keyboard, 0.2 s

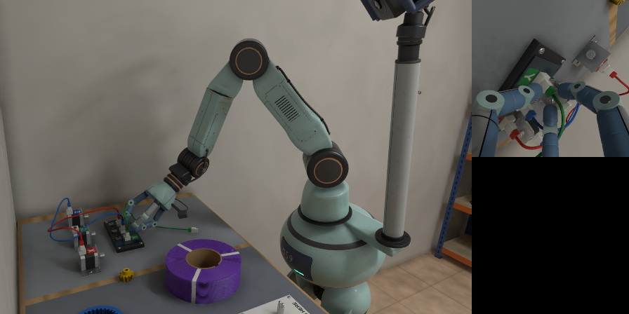R -263 498 914, -62 65 -45, -47 -76 -44, 21, tips 0 -19 146, 16 9 147, -16 9 146. Base. Camera 552, 2 29 96, 100 -6 0

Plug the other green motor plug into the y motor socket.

> d5 r7 w4
